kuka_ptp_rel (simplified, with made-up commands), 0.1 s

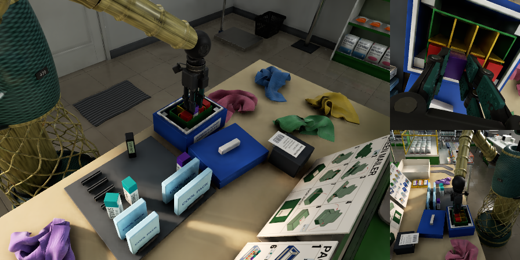R joints 132 2 37 87 -34 -56 73, 783 66 155, 0 0 -100, 45 89 0, 27. Torso joints 598. Base. Camera 968 -676 756, -16 70 -69, 96 28 6

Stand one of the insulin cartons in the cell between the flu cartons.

PTP_REL {A1 -0.13, A2 -0.11, A3 -0.14, A4 0.14, A5 -0.03, A6 0.34, A7 0.07}
GRIP(21.2)
